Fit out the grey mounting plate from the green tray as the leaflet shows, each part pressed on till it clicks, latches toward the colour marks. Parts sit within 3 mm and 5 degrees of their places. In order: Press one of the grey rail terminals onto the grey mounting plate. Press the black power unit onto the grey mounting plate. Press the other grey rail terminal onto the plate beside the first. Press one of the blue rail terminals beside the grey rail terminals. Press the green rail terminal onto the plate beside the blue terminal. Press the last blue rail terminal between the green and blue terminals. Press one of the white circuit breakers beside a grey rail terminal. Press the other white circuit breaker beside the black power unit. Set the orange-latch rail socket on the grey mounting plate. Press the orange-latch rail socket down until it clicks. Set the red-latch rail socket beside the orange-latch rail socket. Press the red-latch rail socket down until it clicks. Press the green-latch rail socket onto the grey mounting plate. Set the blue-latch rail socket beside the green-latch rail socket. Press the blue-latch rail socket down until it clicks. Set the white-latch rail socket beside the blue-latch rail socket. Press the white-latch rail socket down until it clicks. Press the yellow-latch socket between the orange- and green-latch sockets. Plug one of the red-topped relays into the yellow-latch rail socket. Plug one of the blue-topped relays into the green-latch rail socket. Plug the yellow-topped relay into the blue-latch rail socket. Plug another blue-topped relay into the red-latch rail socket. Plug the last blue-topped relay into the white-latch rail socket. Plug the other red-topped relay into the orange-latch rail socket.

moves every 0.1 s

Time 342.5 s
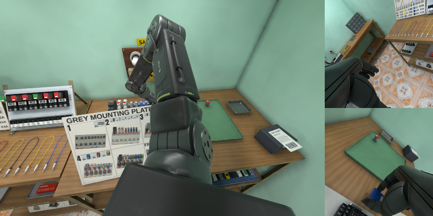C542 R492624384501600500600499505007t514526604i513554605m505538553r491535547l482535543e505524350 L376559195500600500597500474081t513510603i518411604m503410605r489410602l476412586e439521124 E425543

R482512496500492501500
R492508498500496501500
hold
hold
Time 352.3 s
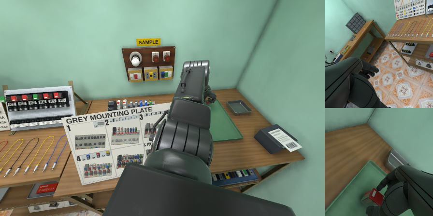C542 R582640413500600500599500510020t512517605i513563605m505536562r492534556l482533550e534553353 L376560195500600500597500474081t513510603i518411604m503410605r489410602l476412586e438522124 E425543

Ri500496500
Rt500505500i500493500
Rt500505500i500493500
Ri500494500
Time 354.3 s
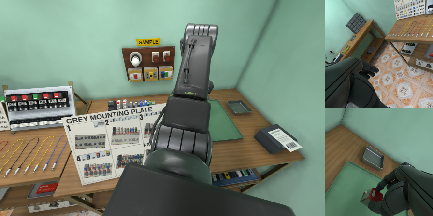C542 R567614404500600502598500479008t513525604i515553605m505538553r492534548l482534544e530525349 L376560195500600500597500474081t513510603i518411604m503410605r489410602l476412586e438522124 E425543

R438497463498539501500t504521492r500501499l500501499
R437499464499539501500
R438499465499539501500
R437500466499539501500e479496502
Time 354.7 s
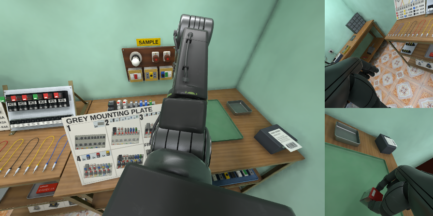C542 R547613393500600502580501440008t514525604i515553605m505538553r492535547l482535543e525521348 L376560195500600500597500474081t513510603i518411604m503410605r489410602l476412586e438522124 E425543

R437500468498539501500e480498502
R437500470498539501500e482499502
R437500472499540501500e488499501
R438500475499540501500e491500501
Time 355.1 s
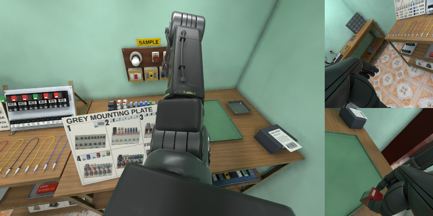C542 R527614384501600501548500412008t514525604i515553605m505538553r492535547l482535543e519520349 L376560195500600500597500474081t513510603i518411604m503410605r489410602l476412586e439522124 E425543

R438499478499540502500
R437499480499539502500
R436499483499539502500
R436499485499539502500
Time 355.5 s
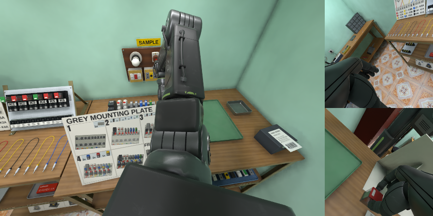C542 R507614377501600501507501400008t514525604i515553605m505538553r492535547l482535543e516520349 L376560195500600500597500474081t513510603i518411604m503410605r489410602l476412586e439522124 E425543

R436499488500540501500
R437499490500540501500
R437499493500540501500
R437498496500540502500
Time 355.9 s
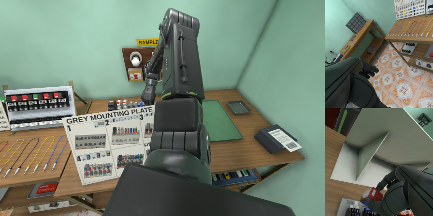C542 R486614374502600501465501406008t514525604i515553605m505538553r492535547l482535543e514519349 L376560195500600500597500474081t513510603i518411604m503410605r489410602l476412586e439522124 E425543

R437498498500540502500
R437499500500540502500
R436499501500540502500
R436499502500539502500
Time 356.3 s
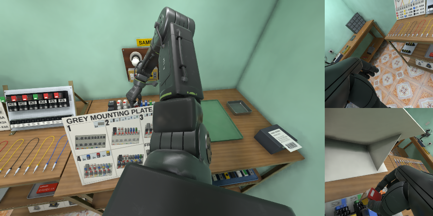C542 R466614374501600500429501430008t515525604i515553605m505538553r492535547l482535543e511519349 L376560195500600500597500474081t513510603i518411604m503410605r489410602l476412586e439522124 E425543

R436499504500539502500
R437503506500539502500
R439510506500538502500
R449522505501533502500
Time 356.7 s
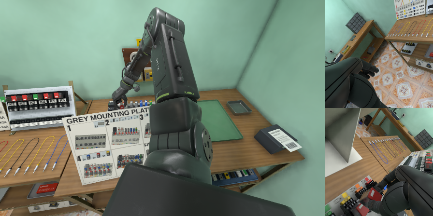C542 R445615376501600500406501465008t515525604i515553605m505538553r492535547l482535543e503520348 L376560195500600500597500474081t513510603i518411604m503410605r489410602l476412586e439522124 E425543

R461532504501525501500
R477535503501516501500
R489531502t504521492r499501500
R497520502
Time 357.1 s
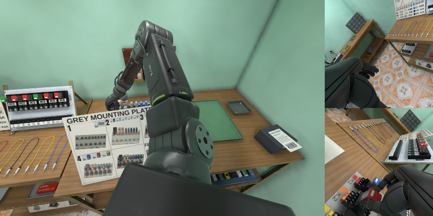C542 R435625377501600500401501486008t515525604i515553605m505538553r492535547l482535543e497527350 L377560195500600500597500474081t513510603i518411604m503410605r489410602l476412586e439522124 E425543

R501510501
hold
R501500499500501501500
Rt501520492
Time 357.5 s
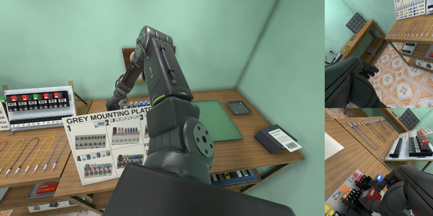C542 R435628377500600500401500488008t517525604i515553605m505538553r491536547l482535543e497530351 L377560195500600500597500474081t513510603i518411604m503410605r489410602l476412586e439522124 E425543

hold
R501500500501499501500
R501500500502497501500
R501501501502496502500t500520493
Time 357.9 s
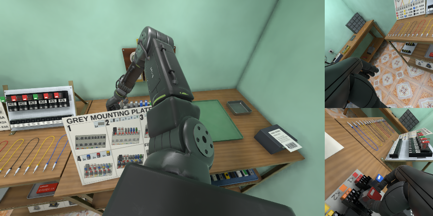C542 R435628377499600501401499486008t517525604i515553605m505538553r491536547l482535543e498530351 L376560195500600500597500474081t513510603i518411604m503410605r489410602l476412586e439522124 E425543

R501501501502496502500
R501501500501497501500
R501500499501498501500
hold
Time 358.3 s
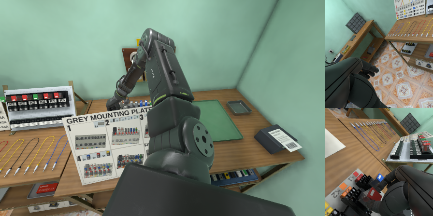C542 R435629378498600503401498483008t516525604i515553605m505538553r491536547l482535543e499532352 L376560195500600500597500474081t513510603i518411604m503410605r489410602l476412586e439522124 E425543

hold
hold
hold
R501499500499499500500
R501500500
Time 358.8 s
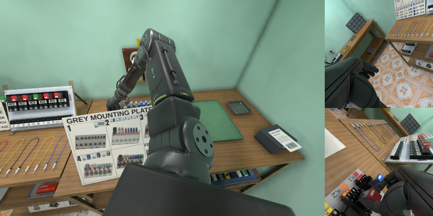C542 R435629378497600503402498483008t516525604i515553605m505538553r491536547l482535543e499532352 L376560195500600500597500474081t513510603i518411604m503410605r489410602l476412586e439522124 E425543

R500501500
R500502499
R501503499t500521493i501481493
hold
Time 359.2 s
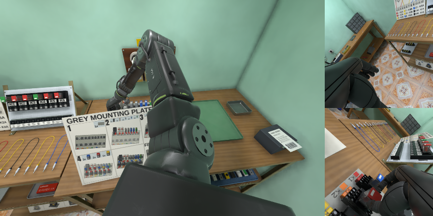C542 R435629378497600502402498482008t516525604i514553605m505538553r491536547l482535543e498533352 L376560195500600500597500474081t513510603i518411604m503410605r489410602l476412586e439522124 E425543

hold
hold
hold
R501499500
R501496500
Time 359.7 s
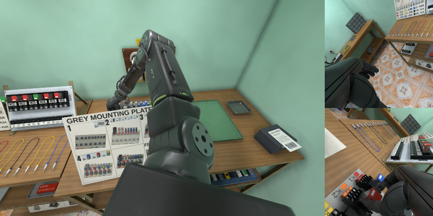C542 R435629378497600502402498482008t515526604i514554605m505538553r491536547l482535543e498533352 L376560195500600500597500474081t513510603i518411604m503410605r489410602l476412586e439522124 E425543

R502496499
hold
R502498499t500520492i503479492
R502500499
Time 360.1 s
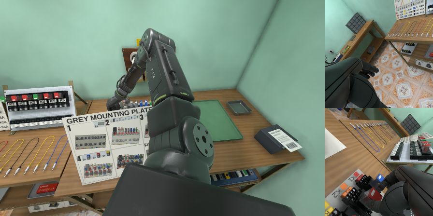C542 R435629378498600502402498482007t515526604i514554605m505538553r491536547l482535543e499532352 L377560195500600500597500474081t513510603i518411604m503410605r489410602l476412586e439522124 E425543

R501502499
R501504499
hold
hold
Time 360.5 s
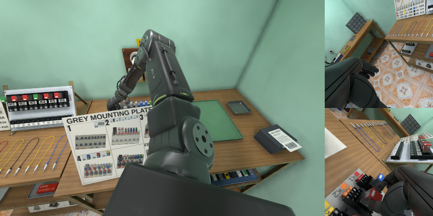C542 R435629378497600502402498482007t513526604i515554606m505538553r491536547l482535543e499533352 L376560195500600500597500474081t513510603i518411604m503410605r489410602l476412586e439522124 E425543

hold
hold
R501500499
R501498499
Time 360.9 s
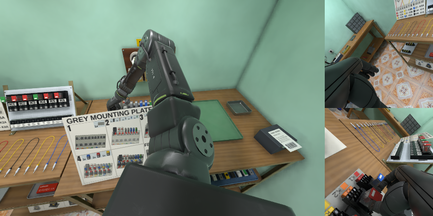C542 R435629378497600502402498482007t513526604i515554606m505538553r491536547l482535543e499533352 L376560195500600500597500474081t513510603i518411604m503410605r489410602l476412586e439522124 E425543

R501497499
R501496499
R501496499
R501496499
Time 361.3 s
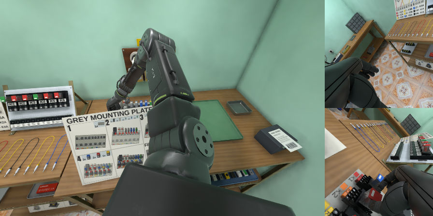C542 R435629378497600502402498482007t513526604i515554606m505538553r491536547l482535543e499532352 L376560195500600500597500474081t513510603i518411604m503410605r489410602l476412586e439522124 E425543

hold
Rt503519493
hold
hold
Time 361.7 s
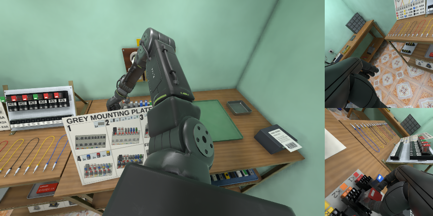C542 R435628378498600502402498482008t514526604i515554606m505538553r491536547l482535543e499532352 L376560195500600500597500474081t513510603i518411604m503410605r489410602l476412586e439522124 E425543

R501499499499502501500
R501499499498505502500
R501499499498506502500
R502499499498506502500
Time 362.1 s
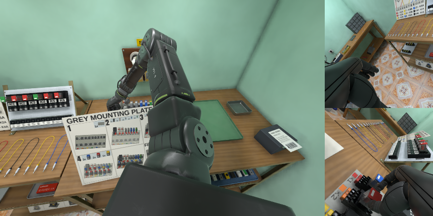C542 R435628378496600500401496487008t514526604i515554606m505538553r491536547l482535543e500532352 L376560195500600500597500474081t513510603i518411604m503410605r489410602l476412586e439522124 E425543

R502499499499505502500
hold
hold
hold
